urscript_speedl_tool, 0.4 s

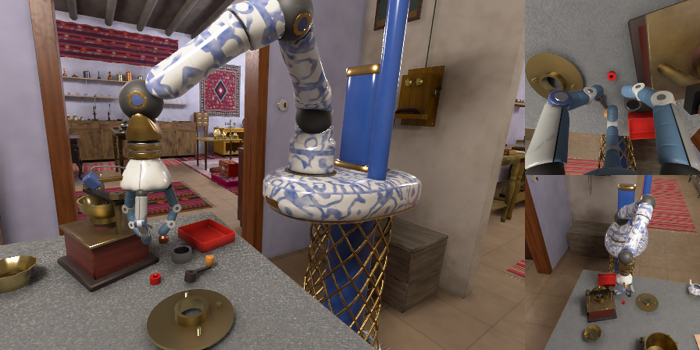R -215 238 514, 1 100 -1, -13 1 99, 31, tips 0 -24 146, 20 12 145, -20 12 145. Base. Camera 1140, 1 22 98, 100 -4 0

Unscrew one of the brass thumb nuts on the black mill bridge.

speedl(in_tool([0.067, 0.030, -0.229, -0.01, 0.00, 1.99]), a=5)
rq_move(191)
set_thumb([0.000, -0.006, 0.004])
set_index([0.006, 0.003, 0.004])
set_middle([-0.006, 0.005, 0.004])
set_base([0.000, 0.000, 0.000])
